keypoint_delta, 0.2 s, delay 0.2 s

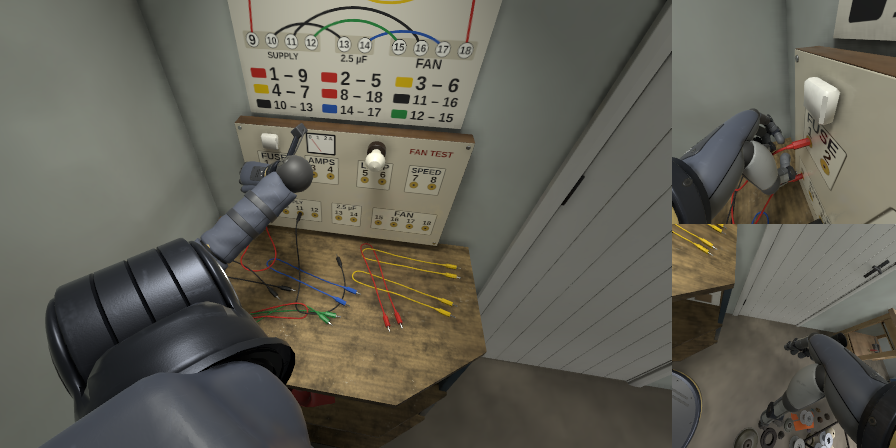R 361 568 -25, -7 99 -13, 68 14 72, 96, tips 15 -12 123, 21 106 124, 4 106 125, -13 107 122, -28 104 102. L -189 485 628, -5 80 59, 97 18 -16, 7, tips 17 -32 106, 18 -63 108, 6 -44 74, -10 -40 65, -21 -39 58. Base. Head 49 46. Camera 728, 0 72 70, 100 0 0

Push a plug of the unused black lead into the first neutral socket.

R500500499t500500500r500500500 L491478431504502500496500502t500500500i499501501m500500500r500500501l500500500 B500500500 E499500
